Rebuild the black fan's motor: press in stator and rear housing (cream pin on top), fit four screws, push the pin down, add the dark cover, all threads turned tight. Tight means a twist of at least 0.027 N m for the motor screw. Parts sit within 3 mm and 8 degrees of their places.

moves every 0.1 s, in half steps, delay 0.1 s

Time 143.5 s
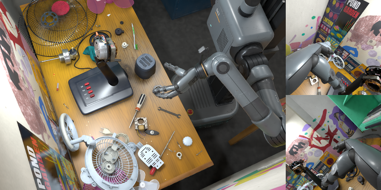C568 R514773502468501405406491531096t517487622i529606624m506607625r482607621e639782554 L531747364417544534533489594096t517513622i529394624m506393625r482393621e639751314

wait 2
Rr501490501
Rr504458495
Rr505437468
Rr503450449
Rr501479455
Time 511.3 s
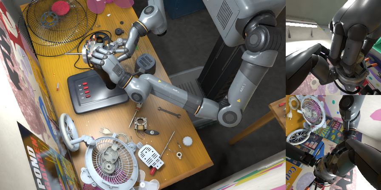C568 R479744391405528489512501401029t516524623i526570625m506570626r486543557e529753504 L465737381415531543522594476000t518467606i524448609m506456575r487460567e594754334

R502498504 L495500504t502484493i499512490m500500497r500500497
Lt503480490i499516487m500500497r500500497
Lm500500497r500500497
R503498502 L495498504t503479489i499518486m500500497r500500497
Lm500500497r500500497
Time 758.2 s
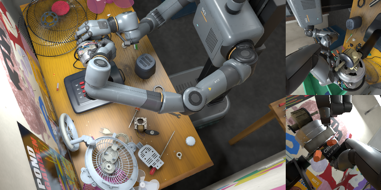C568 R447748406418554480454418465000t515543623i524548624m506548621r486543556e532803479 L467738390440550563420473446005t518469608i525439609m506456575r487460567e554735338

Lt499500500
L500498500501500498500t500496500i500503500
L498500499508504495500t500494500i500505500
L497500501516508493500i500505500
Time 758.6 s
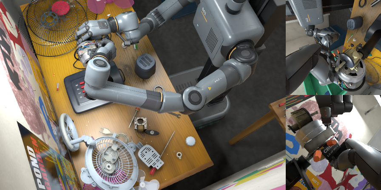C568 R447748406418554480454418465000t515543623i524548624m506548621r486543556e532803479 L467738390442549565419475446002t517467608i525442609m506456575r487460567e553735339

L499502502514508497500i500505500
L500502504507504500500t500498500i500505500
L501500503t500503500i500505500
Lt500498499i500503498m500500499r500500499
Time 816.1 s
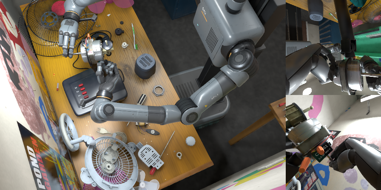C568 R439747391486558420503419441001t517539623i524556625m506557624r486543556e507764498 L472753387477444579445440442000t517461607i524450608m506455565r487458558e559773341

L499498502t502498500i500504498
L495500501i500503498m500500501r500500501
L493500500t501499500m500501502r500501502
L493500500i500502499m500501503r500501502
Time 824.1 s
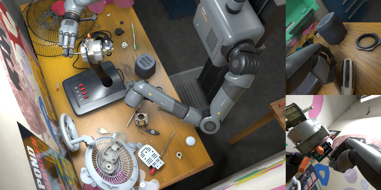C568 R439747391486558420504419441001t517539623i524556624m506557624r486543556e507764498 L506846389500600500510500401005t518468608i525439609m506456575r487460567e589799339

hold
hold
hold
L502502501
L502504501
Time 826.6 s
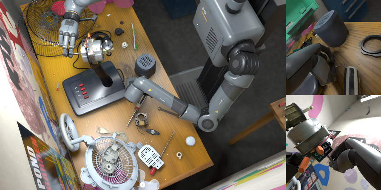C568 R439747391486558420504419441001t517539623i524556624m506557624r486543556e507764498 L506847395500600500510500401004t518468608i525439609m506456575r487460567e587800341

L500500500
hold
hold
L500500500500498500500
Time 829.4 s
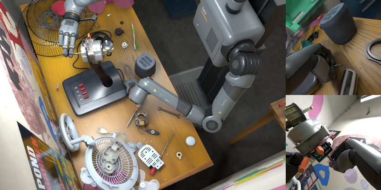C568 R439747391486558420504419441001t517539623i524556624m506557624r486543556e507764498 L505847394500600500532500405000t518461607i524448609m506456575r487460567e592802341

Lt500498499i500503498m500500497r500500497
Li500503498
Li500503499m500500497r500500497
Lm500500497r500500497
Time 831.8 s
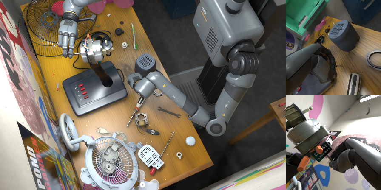C568 R439747390490558419505419442001t517539623i524556624m506556624r486543556e506763495 L507828392484598492536499407000t517461607i524450608m506455565r487458558e600800335

R504498498500494500500 L503464490473498561500
R504498498500494500500 L500462488473504561500
L498460485472508558500
R502500501 L496462484472510558500
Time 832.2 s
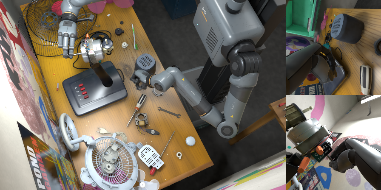C568 R439747389492557418508419442001t517539623i524556624m506556624r486543556e506763493 L506819389444579475537497407000t517461607i524450608m506455565r487458558e614801334

L495462481470514557500
L494462480470518557500e558494500
L490462478470522557500e551488496
L488462477470524554500e542480488
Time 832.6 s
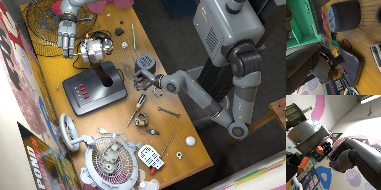C568 R439747389493557418508419442001t517539623i524556624m506556624r486543556e506763493 L503809385414542471528492404000t517461607i524450608m506455565r487458558e626800333

L487460476471526552500
L486460477471528552500
L483460478471530552500
L483458478472530551500
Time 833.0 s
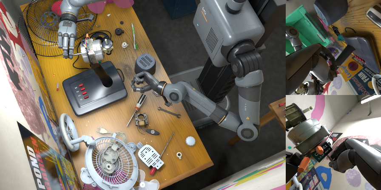C568 R439747389492557418508419442001t517539623i524556624m506556624r486543556e506763493 L500799381401501486514479403000t517461607i524450608m506455565r487458558e630793328

L480456479473532549500
L479454480473534549500
L475452483473538549500
L474450484472538546500
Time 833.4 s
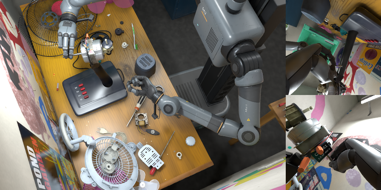C568 R439747389492557418508419442001t517539623i524556624m506556624r486543556e506763493 L495789378407465514501462407000t517461607i524450608m506455565r487458558e622786321

L472448488473538544500
L471448494473540544500
L468444502473542544500
L464440509472542542500
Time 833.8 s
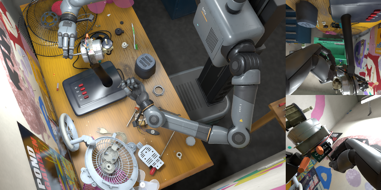C568 R439747389492557418508419442001t517539623i524556624m506556624r486543556e506763493 L489777376433443547491443418000t517461607i524450608m506455565r487458558e604779318

L461438521472544539500
L461438530471540536500
L468448534480526525500
L475460534491512511500
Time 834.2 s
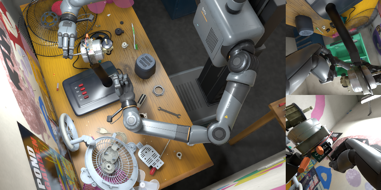C568 R439747389492557418508419442001t517539623i524556624m506557624r486543556e506763493 L482765382468441574487425435000t517461607i524450608m506455565r487458558e582772321

L481470531496504502500
L486474527
L490480524
L492484521e489490503
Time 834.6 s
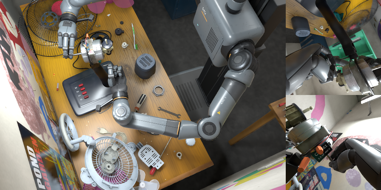C568 R439747389492557418508419442001t517539623i524556624m506556624r486543556e506763493 L478759388472442577487423437000t517461607i524450609m506455565r487458558e577770323

Rt505526488i499482492 L497490512
L500496504
hold
hold
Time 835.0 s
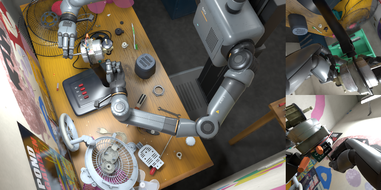C568 R439747389492557418508419442001t517539623i524555624m506556624r486543556e506763493 L477758391472442577487423437000t517461607i524450609m506455565r487458558e576769323

L497494501
L493492500501502503500
L492492502
L493494503
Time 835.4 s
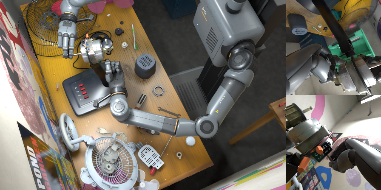C568 R439747389492557418508419442001t517539623i524555624m506556624r486543556e506763493 L476757391473442577487423437000t517461607i524450609m506455565r487458558e574769324

hold
hold
hold
hold
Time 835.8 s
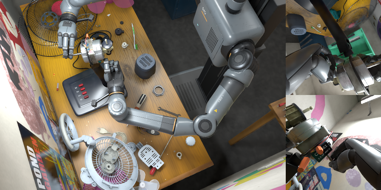C568 R439747389492557418508419442001t517539623i524555624m506556624r486543556e506763493 L475756391473442577487423437000t517461607i524450608m506455565r487458558e574769325

L498498499
L495498497
L495496497
L497496498
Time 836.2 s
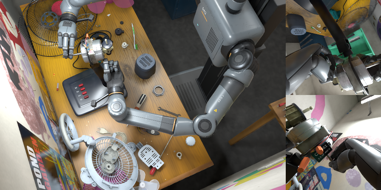C568 R439747389492557418508419442001t517539623i524555624m506556624r486543556e506763493 L474756390473442577487423437000t517461607i524450609m506455565r487458558e573768325

L497498498
L497498498
L499496497501504494500
L502494497503508488500
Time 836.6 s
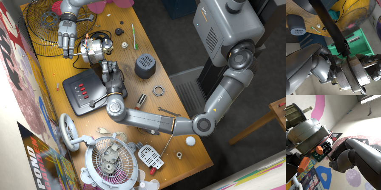C568 R439747389492557418508419442001t517539623i524555624m506556624r486543556e506763493 L473756390473442577487423437000t517461607i524450609m506455565r487458558e572768326

L502492497505514480500
L502490497508520475500
L503490495508522472500
L503490495508522472500
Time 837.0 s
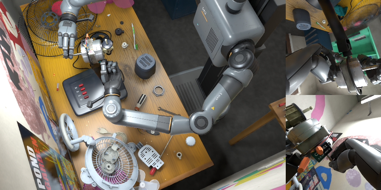C568 R439747389492557418508419442001t517539623i524555624m506556624r486543556e506763493 L473754389472443577467430437000t517461607i524450609m506455565r487458558e567765328

L502490497508518475500
L499494497507514481500
L501496498503508490500
hold
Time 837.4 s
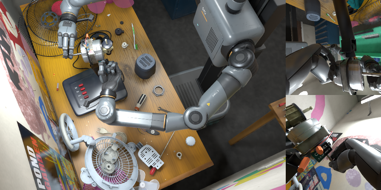C568 R439747389492557418508419442001t517539623i524555624m506556624r486543556e506763493 L473753388472444578448440439000t517461607i524450609m506455565r487458558e563764332

L502498501
hold
hold
L499498502t501498500m500500501r500500501
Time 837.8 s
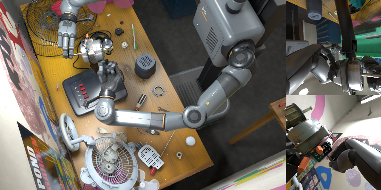C568 R439747389492557418508419442001t517539623i524555624m506556624r486543556e506763493 L473753388472444578448441439000t517461607i524450609m506455565r487458558e563764332

L496498502t501499500
L495498501i500502499m500501502r500500502
L496498500m500501502r500500502
Lm500501502r500501502
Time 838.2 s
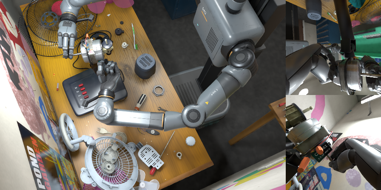C568 R439747389492557418508419442001t517539623i524555624m506556624r486543556e506763493 L472753388472444578448441439000t517461607i524450609m506456567r487458559e561764333

Lm500500502r500501502
L502498501m500500502
Lt501500500r500500501
Lr500500501
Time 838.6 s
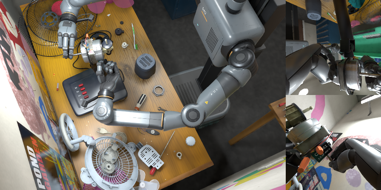C568 R439747389492557418508419442001t517539623i524555624m506556624r486543556e506763493 L472753387472444578448441439000t517461607i524450609m506456569r487459562e561763333

L497500501m500500501
L494502499i500501499
L494500499
L496500500
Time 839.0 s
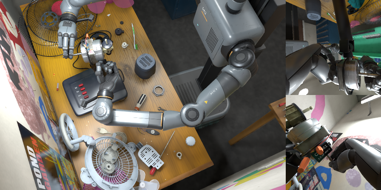C568 R439747389492557418508419442001t517539623i524555624m506556624r486543556e506763493 L471753387472444578448441439000t518462607i524450609m506456570r487459562e560763334

L497498501
hold
hold
hold
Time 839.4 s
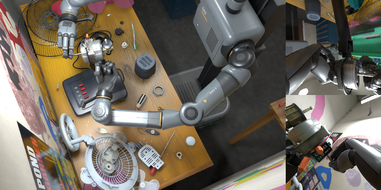C568 R439747389492557418508419442001t517539623i524555624m506556624r486543556e506763493 L470753387472444578448441439000t517462607i524449609m506456570r487459562e560763334

L500500500495490511500
L501500503493482524500t499500500i500501500
L502500501491478530500t500501500i500499500
L502500501491480530500t500502500i500498500
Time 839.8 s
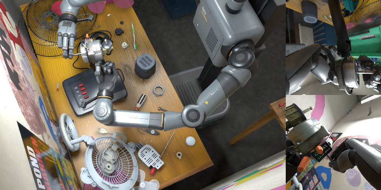C568 R439747389492557418508419442001t517539623i524555624m506556624r486543556e506763493 L470753387472443577460433437000t517462607i524449609m506456570r487459562e564764331

L502498501493486519500t500503500i500497500
L502498501497492510500t500503500i500497500
L502500501t500505500i501491500m500500502r500500502
Lt500503500i501490500m500500503r500500503
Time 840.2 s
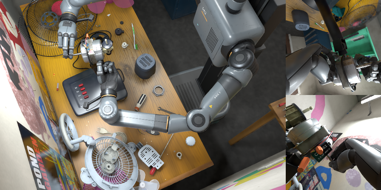C568 R439747389492557418508419442001t517539623i524555624m506556624r486543556e506763493 L470753387472443577475427436000t517465607i525446609m506456570r487459562e567765329

Li500494500m500500503r500500503
Li500499500m500500502
Li500502500r500500501
L504502498m500500501
